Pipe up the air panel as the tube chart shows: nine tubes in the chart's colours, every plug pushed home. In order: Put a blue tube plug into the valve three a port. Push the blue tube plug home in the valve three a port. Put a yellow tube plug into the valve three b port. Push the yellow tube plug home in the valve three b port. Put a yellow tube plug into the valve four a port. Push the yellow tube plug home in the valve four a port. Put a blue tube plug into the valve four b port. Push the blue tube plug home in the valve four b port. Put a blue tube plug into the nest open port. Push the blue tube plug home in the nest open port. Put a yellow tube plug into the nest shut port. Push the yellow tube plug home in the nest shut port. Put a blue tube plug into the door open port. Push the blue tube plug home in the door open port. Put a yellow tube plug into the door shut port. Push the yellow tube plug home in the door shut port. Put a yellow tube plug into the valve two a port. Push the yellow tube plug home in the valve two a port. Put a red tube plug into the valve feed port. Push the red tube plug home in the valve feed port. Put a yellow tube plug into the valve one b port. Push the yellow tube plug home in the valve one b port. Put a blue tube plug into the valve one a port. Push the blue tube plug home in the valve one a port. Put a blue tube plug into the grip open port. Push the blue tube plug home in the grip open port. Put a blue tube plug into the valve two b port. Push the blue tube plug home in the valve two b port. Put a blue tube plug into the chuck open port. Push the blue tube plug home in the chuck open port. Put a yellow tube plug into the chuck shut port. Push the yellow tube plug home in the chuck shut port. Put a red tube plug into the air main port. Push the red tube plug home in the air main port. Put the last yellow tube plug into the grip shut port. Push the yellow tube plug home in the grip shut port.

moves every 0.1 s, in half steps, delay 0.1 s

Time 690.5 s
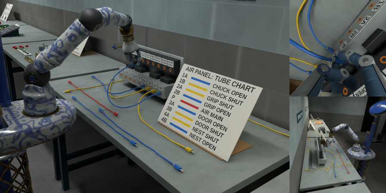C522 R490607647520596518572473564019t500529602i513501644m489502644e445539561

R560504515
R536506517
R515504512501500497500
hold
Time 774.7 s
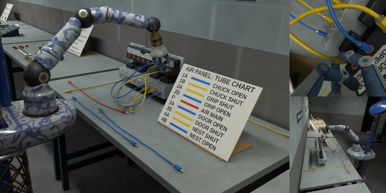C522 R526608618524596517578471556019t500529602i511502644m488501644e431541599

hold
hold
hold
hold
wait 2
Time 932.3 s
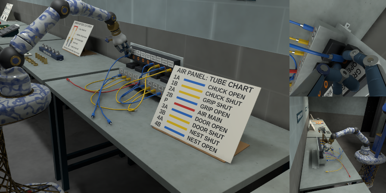C522 R473606703536590525573456552029t500528601i517509646m483509646e396534630

R497500499501500497500t500500501
R489504493504500494500t500500501
R478508486506498492500
R475508483506498492500
R478506486506500492500
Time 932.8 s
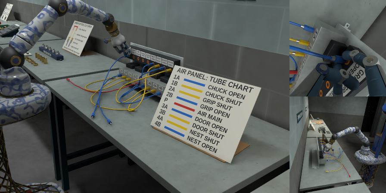C522 R471607702539588528571453551028t500528602i517509646m483510646e393530628

R489504491
hold
hold
hold
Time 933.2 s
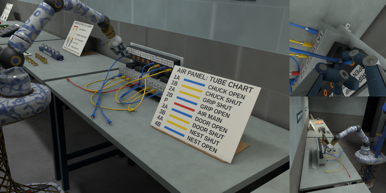C522 R469608700542586530570448550028t500528602i517509646m483510646e390526626

Ri491495501m508495501
Ri485492494m515491494
Ri484491493m516491493
Ri482490488m518490488
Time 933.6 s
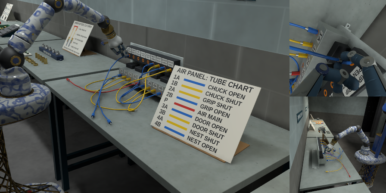C522 R469608700542586530570449550020t500528602i511506647m488506647e390526626

Ri481493487m519493487
Ri480494487m520495487
Ri479496487m521497487
Rt500500499
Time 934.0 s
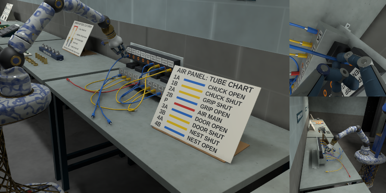C522 R469608700542586530570449550015t500528602i508502644m491502644e390527626

hold
hold
R504498505
R510498509
R517498513
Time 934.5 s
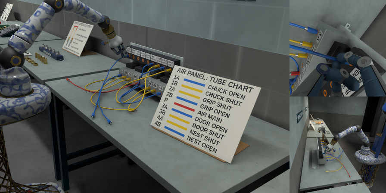C522 R469608700542586530570449550015t500528601i508501644m491501644e390527626

R520498514
R522498516
R522498516t500500501i480504490m521505490
R525500517t500500499i481507492m520508492
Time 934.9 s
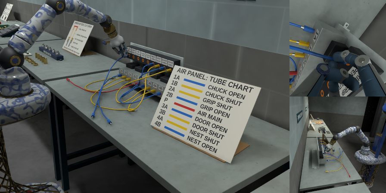C522 R471607702541586529570450550019t500528601i508492640m490492640e392530628

R525500517i480507492m521508492
Ri480508492
hold
Rt500500501
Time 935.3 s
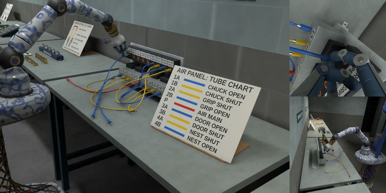C522 R473606703541587529570450551023t500528600i508488638m490488638e393531629

hold
hold
R519504512
hold
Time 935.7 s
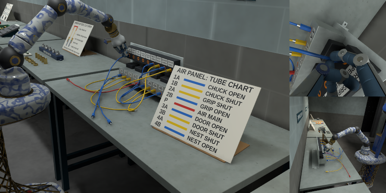C522 R473606703541586529570450550023t500528601i508487638m490487638e394532629

R519502512
hold
hold
hold
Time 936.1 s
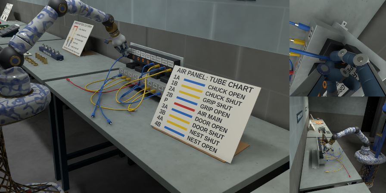C522 R474606704541586529570450550023t500528601i508488638m490488638e394532629

R500506500
R489508491
R486510490
R489508491
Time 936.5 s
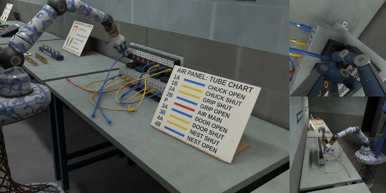C522 R472606703542586530570449550018t500528601i508493641m491493641e392530628

hold
R497504497
hold
hold
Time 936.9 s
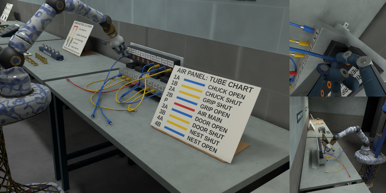C522 R471607701542586530570449550014t500528602i508500643m491500643e391528627

R500502500t500500499i499502499m500503499
Ri509505499m491505499
hold
Rt500500501i509504499m491504499
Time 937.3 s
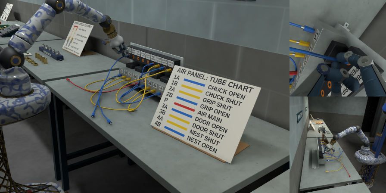C522 R470607701542586530570449550017t500528601i510501643m489502643e391528627

R500500500i508506502m493506502
Rt500500502i503505504m498504504
Ri500503504m502503504
Ri497501503
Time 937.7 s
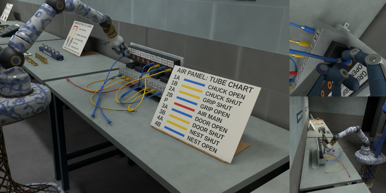C522 R471607701542586530570449550032t500528602i520509645m480509645e391528627

Rm503501501
hold
Ri499500500
hold
R499496498
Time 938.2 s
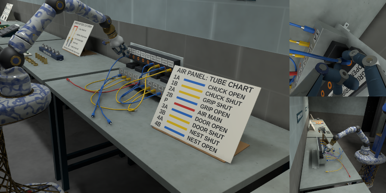C522 R471607701542586530570449550029t500528603i517509647m483510646e391528627

R495484498
R490466489
R477450464498506505500
R465444436494512513500
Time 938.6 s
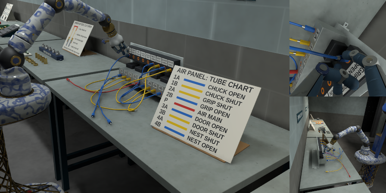C522 R470604701542586530570449550029t500528603i517509647m483510646e390526626

R458460411489518518500
R459484394487524524500
R466504389489534523500
R471512392493542522500
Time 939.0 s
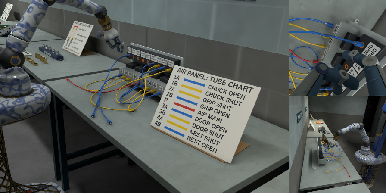C522 R461597680534592519582461542029t500528603i517509647m483510646e381516615

R477516391496552518500
R480520388498558518500
R481524384499560515500
R480526380498562511500
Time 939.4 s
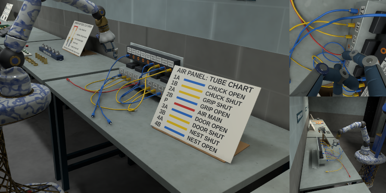C522 R456600660527596507595472514029t500528603i517509647m483510646e378513611

R481528379495562510500
R483534383494562508500
R486540386493562505500e500496483
R489544388492562501500
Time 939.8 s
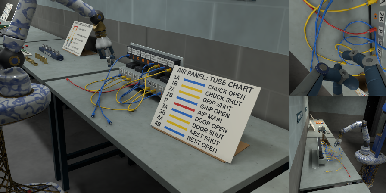C522 R453606636521598495594478472028t500528603i517509647m483510646e374510606

R492550391490562497500
R493554394492560494500
R491554401490560491500
R489554407488560489500
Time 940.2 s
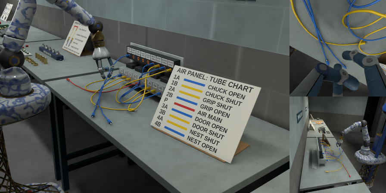C522 R451616613517597482573475436029t500528603i517509647m483510646e376510604

R486556416483558489500
R482562424480554490500
R476566430471550489500
R470570438465544491500
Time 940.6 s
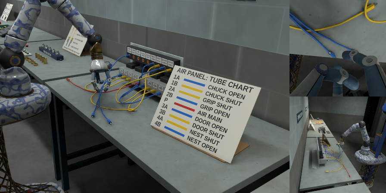C522 R448628594513593466539463415028t500528603i517509647m483510646e381514610

R470564451463538490500
R472554463467532490500
R479538476476522491500
R487524486483514493500
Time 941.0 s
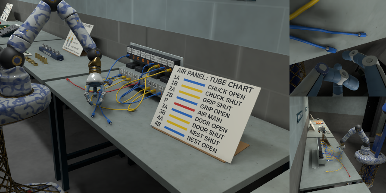C522 R442641583506581442511442419029t500528603i517509647m483510646e389526627

R495512491
hold
hold
hold
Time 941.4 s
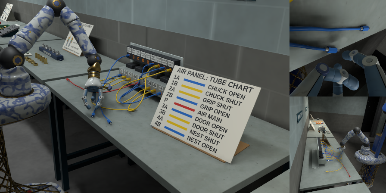C522 R440644580504577436504436424029t500528603i517509647m483510646e390532633

hold
hold
R498500501
R499500503
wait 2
